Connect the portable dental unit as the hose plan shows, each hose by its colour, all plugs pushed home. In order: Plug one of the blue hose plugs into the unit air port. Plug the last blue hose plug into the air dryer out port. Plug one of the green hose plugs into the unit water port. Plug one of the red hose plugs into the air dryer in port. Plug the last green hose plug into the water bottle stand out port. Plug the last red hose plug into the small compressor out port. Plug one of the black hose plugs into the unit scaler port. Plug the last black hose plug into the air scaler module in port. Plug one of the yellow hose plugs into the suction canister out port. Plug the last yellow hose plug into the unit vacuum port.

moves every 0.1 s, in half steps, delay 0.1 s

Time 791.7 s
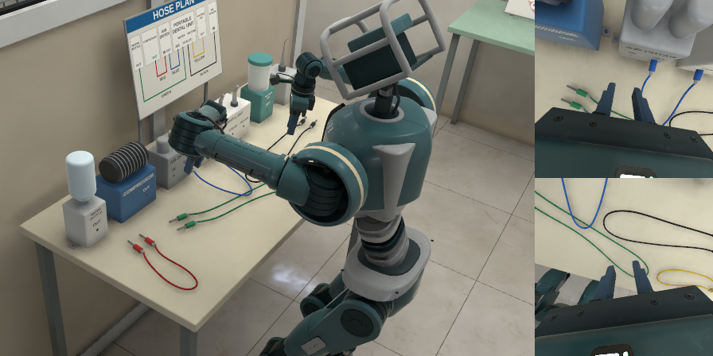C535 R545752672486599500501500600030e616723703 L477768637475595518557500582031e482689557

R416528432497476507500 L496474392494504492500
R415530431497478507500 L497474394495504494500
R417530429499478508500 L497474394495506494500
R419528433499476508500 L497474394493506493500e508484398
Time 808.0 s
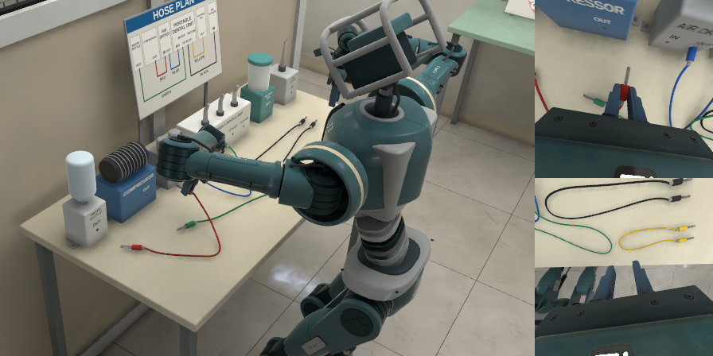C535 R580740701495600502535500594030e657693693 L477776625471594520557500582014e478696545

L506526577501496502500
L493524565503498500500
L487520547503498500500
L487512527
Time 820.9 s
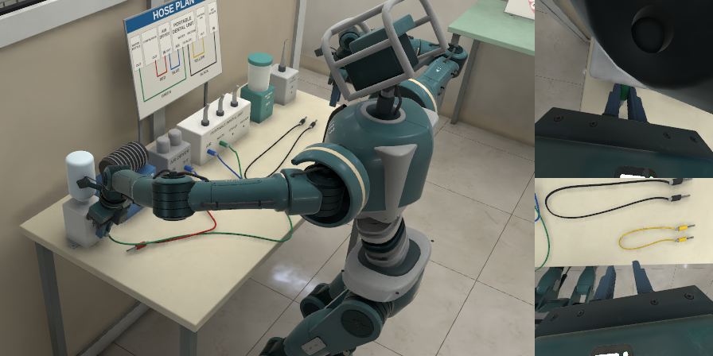C535 R581740700495600502535500594030e657693693 L423784582473595517554500584014e478701516

L481500511e499502508
L492500506e501498494
L502500499
L504500499
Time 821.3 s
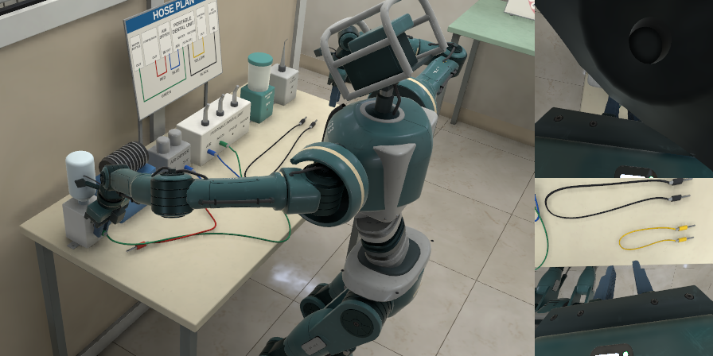C535 R580740701495600502535500594030e657693693 L423784583472595517554500584014e478701518

L504498499
hold
hold
L500500500
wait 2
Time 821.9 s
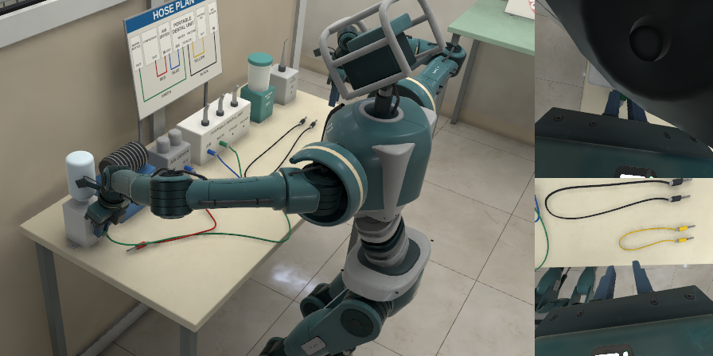C535 R580740701495600502535500594030e657693693 L423784583471594518554500584014e478701517

hold
L502498499500500500517
L505498496
L505498496
hold
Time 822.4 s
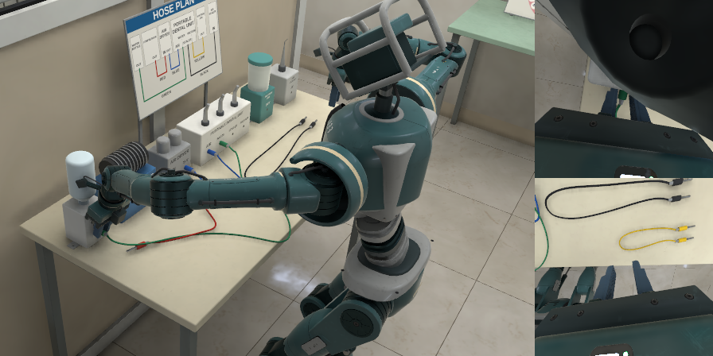C535 R580740701495600502535500594030e657693693 L423784582471594518554500584025e478700516

L502496499
L505488496
L513476493500498500500
L520466490500496500500
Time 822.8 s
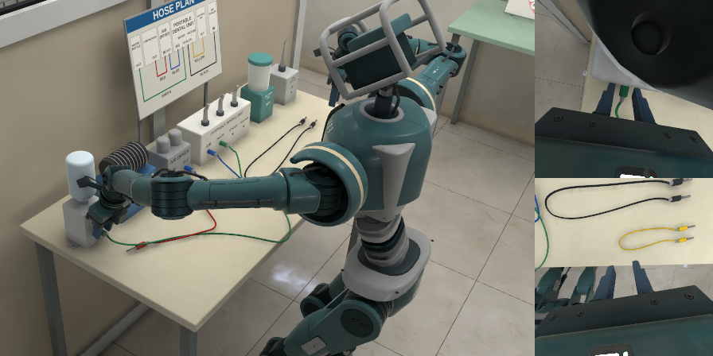C535 R580740701495600502535500594030e657693693 L424783582471594518554500584031e478700515

L523462488500490500500
L526466491500482500500
L525478494500476500500
L525492497500470500500
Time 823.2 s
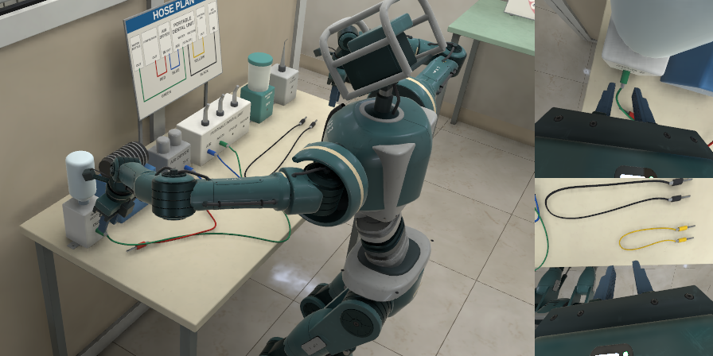C535 R580740701495600502535500594030e657693693 L430775579469594515544500590031e480695509

L523500498500468500500
L523502501500466500500
L523504501500466500500
L523504501500466500500
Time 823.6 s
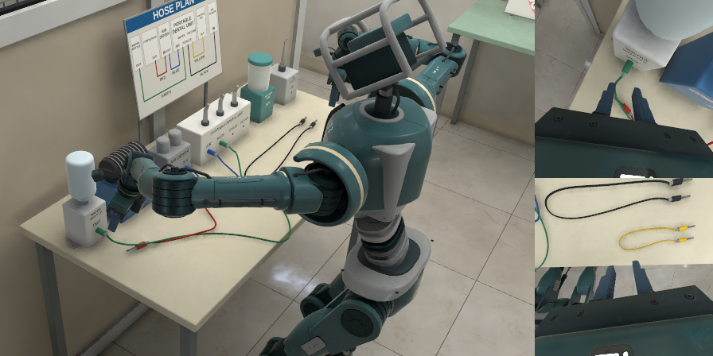C535 R580740701495600502535500594030e657693693 L434774579466594508524500597031e480694510

L523502501500466500500e496494518
L524502500502466499500e497490517
L524502500500466500500e497494517
L524504500499466498500
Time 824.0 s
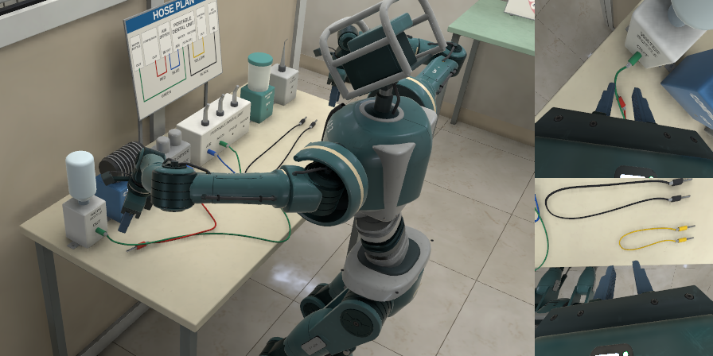C535 R580740701495600502535500594030e657693693 L439775579465594500498499600031e479693513

L523502501500466500500
L524504500500466500500
L526504501500466500500
L524506500500466500500
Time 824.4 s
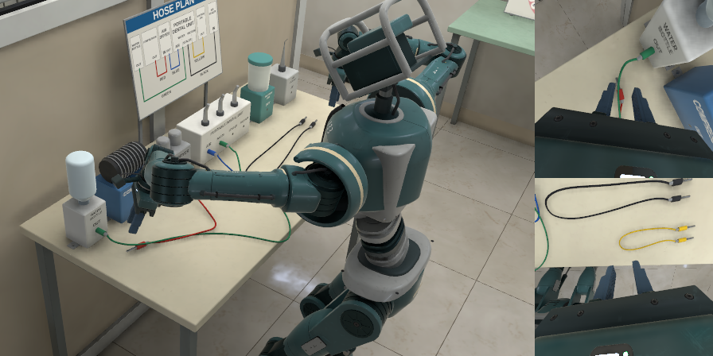C535 R580740701495600502535500594030e657694693 L445776579467594490469499595031e478693518

L522510499500466500500
L514516499500470500500
L510518500500476500500
L507518500499484498500
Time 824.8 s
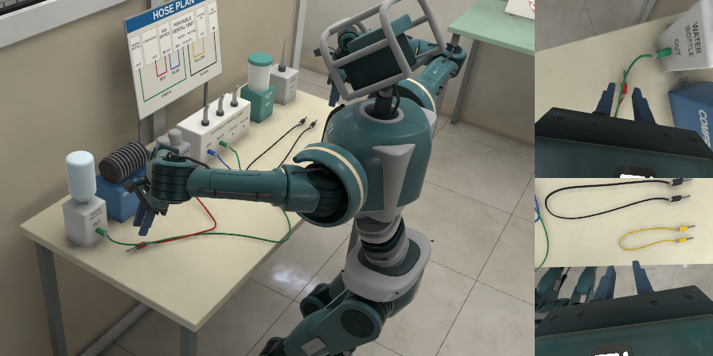C535 R580740701495600502535500594030e657694693 L449778579470594483449499586031e478694521

L502512499500492500500
L500506500
hold
hold
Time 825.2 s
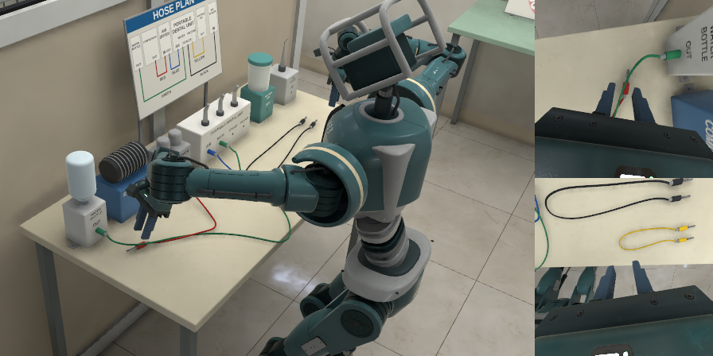C535 R580740701495600502535500594030e657694693 L450781579472594481442499582031e477696522

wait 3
L498500501
hold
hold
L486504505500496500491
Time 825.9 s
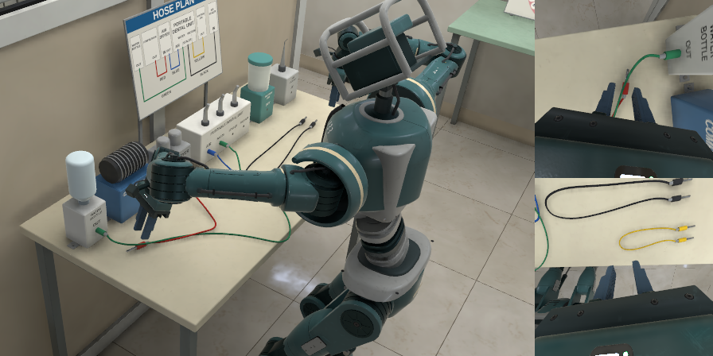C535 R580740701495600502535500594030e657694693 L450781579472594481442499582031e477696523

L469510508499492498500
L454516511499490498500
L449522512500492500500
L461530508500494500500
